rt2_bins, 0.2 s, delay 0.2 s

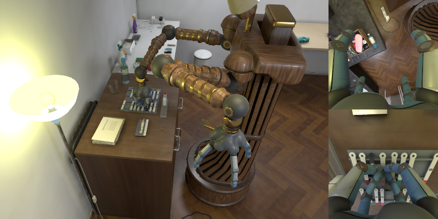R 659 15 877, 0 0 -100, 73 -69 0, 12, tips 0 -16 177, 15 1 177, 1 15 177, -16 -2 177. L 163 734 1255, -1 0 -100, 34 -94 0, 195, tips 0 110 179, 110 0 179, 0 -110 179, -110 0 179. Base. Camera 311 1361 2062, 10 -74 -67, -99 -14 0

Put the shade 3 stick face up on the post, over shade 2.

0 127 133 152 128 128 128 255 128 128 128 128 128 128 128 128 128 128 128 128 128 128 128 128 128 128 0 128 128 128 128 128 128 128 128 128 128 128 128 128 128 128
